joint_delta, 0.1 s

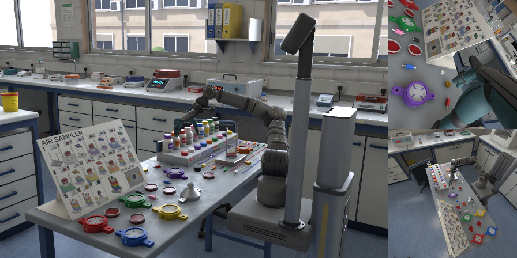R joints -104 -61 -72 90 -46 71 -23, 493 -41 185, 0 0 -100, 70 71 0, 81, tips 13 -11 103, 17 88 105, 4 89 105. Torso joints 438. Base. Camera -358 1344 606, 49 -84 -24, -86 -51 1

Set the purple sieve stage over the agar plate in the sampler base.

R390424451477481510375500t500500500i500501500m500500500 B500500500
